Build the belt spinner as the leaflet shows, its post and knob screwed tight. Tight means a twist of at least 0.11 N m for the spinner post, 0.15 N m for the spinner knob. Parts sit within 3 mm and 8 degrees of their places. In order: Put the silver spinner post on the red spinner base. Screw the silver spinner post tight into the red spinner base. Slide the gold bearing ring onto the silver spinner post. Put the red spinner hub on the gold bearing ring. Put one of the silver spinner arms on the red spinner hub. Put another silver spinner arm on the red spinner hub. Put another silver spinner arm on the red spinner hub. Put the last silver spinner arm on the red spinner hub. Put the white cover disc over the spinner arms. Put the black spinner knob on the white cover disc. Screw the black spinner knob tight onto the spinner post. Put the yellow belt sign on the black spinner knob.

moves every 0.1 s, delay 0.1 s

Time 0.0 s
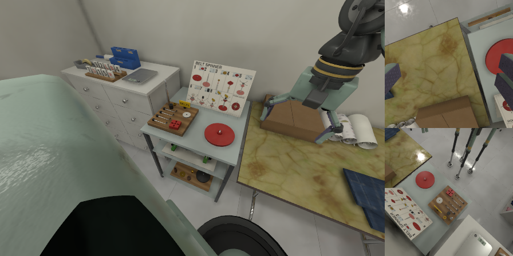C546 R567563310500600500428500570120e591534229 E544546

hold
B500502502
B501506506
B501513511
B502520517
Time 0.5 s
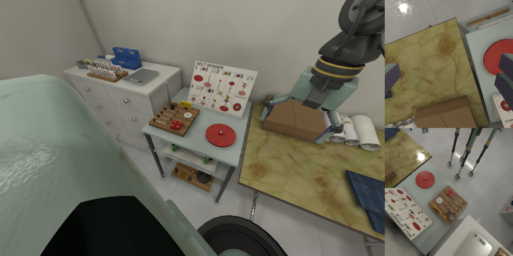C546 R567563310500600500428500570120e592534228 E544546

B502526523
B503530527
B503535531
B503539534
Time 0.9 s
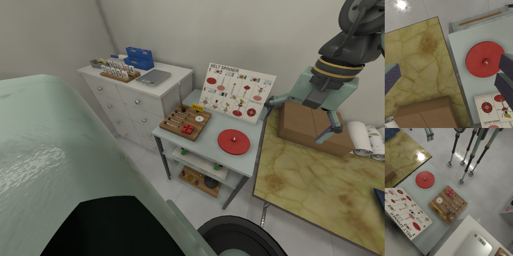C546 R567563310500600500428500570120e593534226 E544546

B503542537
B503544538
B504543538
B504543539
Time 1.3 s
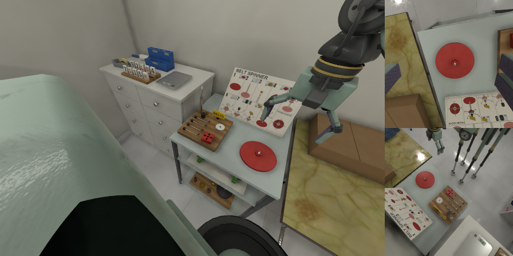C546 R567563310500600500428500570120e593534225 E544546

B503541537
B503538533
B503535531
B503530527
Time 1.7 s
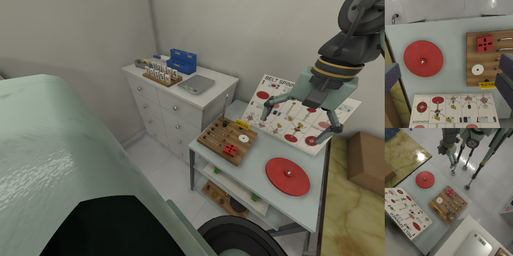C546 R567563310500600500428500570120e593534226 E544546

B502525523
B501519517
B501513511
B501506505
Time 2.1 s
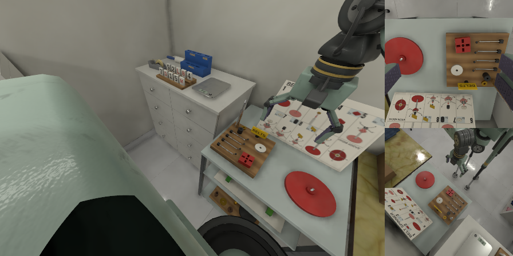C546 R567563310500600500428500570120e592534228 E544546

hold
hold
hold
hold
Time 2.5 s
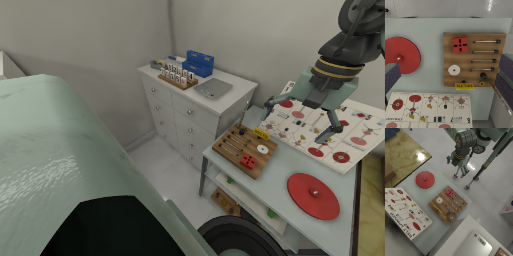C546 R567563310500600500428500570120e591534229 E544546

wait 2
E495500
E475500
E443499
E408499
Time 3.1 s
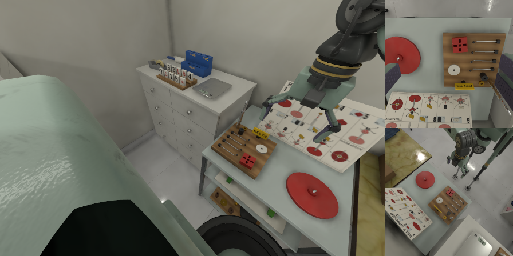C546 R565563311500600500427500568120e591534231 E543546

E381498
E369499
E374499
E397499
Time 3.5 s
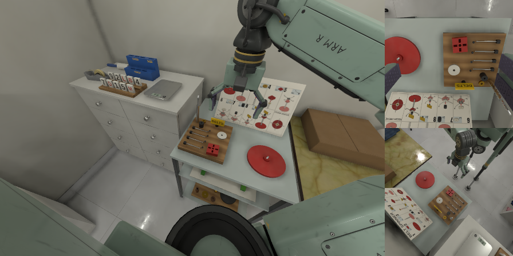C546 R526563330500600500405500532120e582534268 E519546

E432499
hold
hold
hold
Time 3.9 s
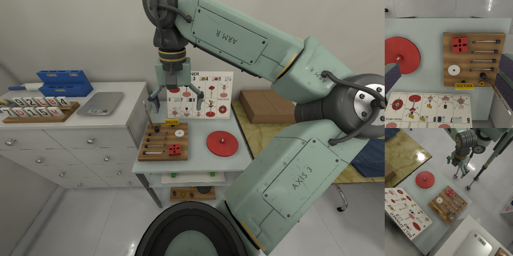C546 R488563332500600500400500496120e563534294 E498545

hold
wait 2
R495495505500500500460
R488491512500500500460
R477492523500500500460
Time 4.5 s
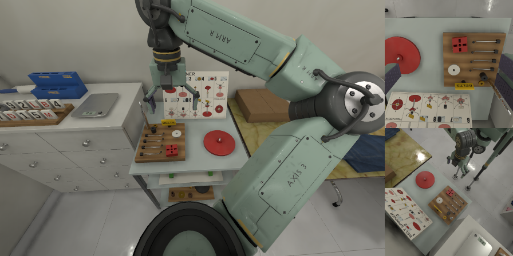C545 R486563333500600500400500495120e562533295 E497545

R468498533500501500460
R459503542500501500460
R456508545501501500460e455504538
R455511546501501500460e453513540
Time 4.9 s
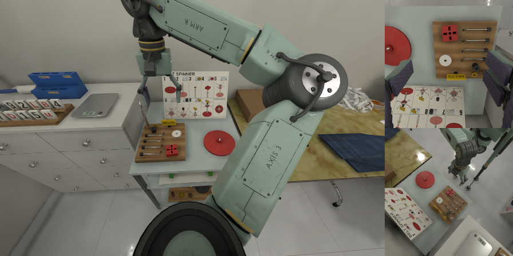C545 R474561345500600499400500496090e548530306 E497545

R454514547501501501460
R455517546501501501468
R455518544502501500500
R455521544502501500500
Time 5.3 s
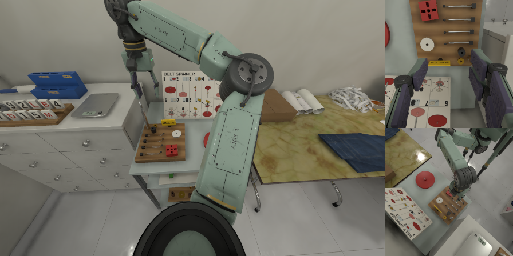C546 R455566364500600499400500497053e528535321 E497545

R458523543501501500500
R464525537501501501500
R472527528
R484525517
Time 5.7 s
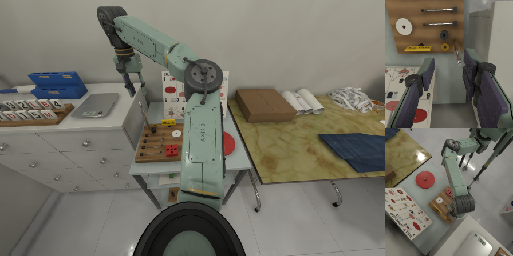C546 R438575381501600498400501498040e505541328 E497545

R494521507
R499512502
hold
hold
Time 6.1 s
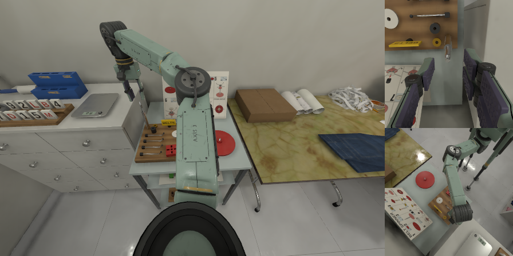C546 R434583385500600499400500499040e501545330 E497545

R500500500
R500501500
R500508501
R500516501
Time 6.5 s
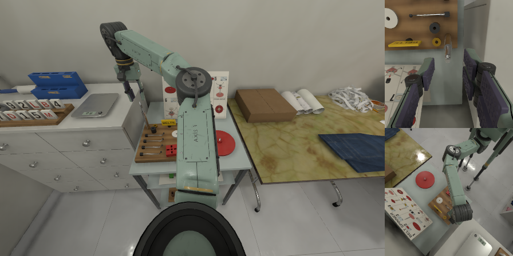C545 R434584385500600500400500499040e502546330 E497545

R501524501
R501527501
R501530501
R500529501
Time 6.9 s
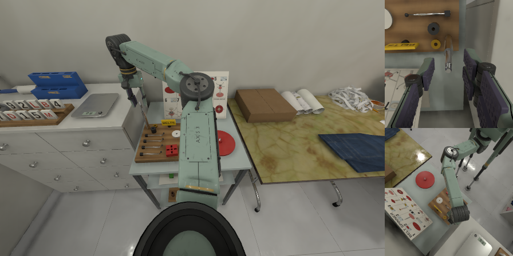C545 R434594386500600500400500499040e504549332 E497545

R500529500
R500529500
R500525500
R500518500
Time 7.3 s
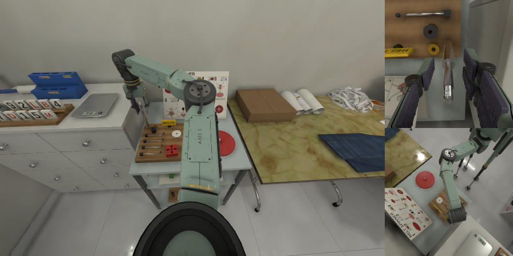C545 R434606386500600500400500499040e507555333 E497545

R500510500
hold
hold
R500499500500500500460
hold
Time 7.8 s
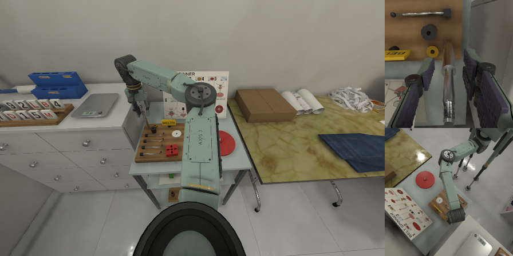C545 R434610386500600500400500499040e507558334 E497545

hold
hold
hold
hold
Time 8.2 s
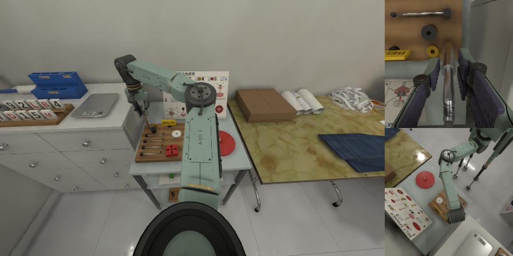C545 R434609386500600500400500499020e507557334 E497545

hold
hold
hold
hold
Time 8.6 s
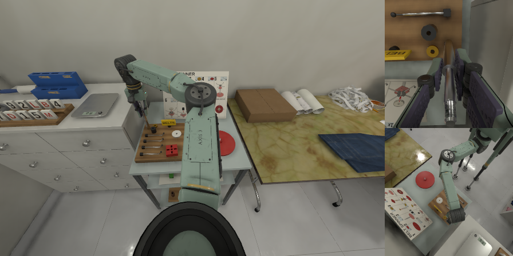C545 R434609386500600500400500499017e507557334 E497545

R500493499
R500485499
R500475500
R502469500
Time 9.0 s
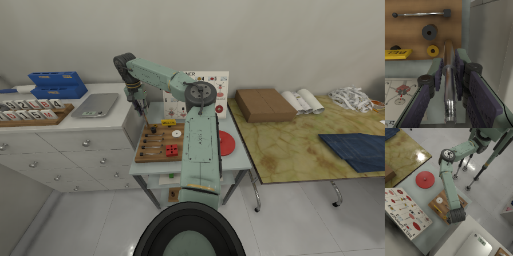C546 R434607386500600500400500499016e507556333 E497545

R511467498
R523468495
R540472491
R553477489500499500500
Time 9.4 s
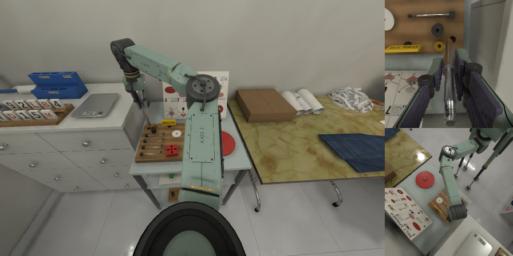C545 R439594385500600500400500498016e510550331 E497545

R560483488
R563487487499498499500
R564491486
R565493486499498500500
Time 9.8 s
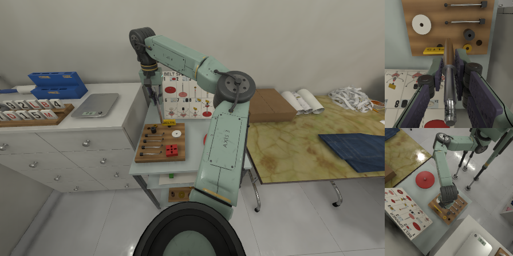C545 R462586380500600501400500497016e531546325 E497545

R565495487499498500500e549498470
R565496487499498500500
R564498486499498499500
R565500486
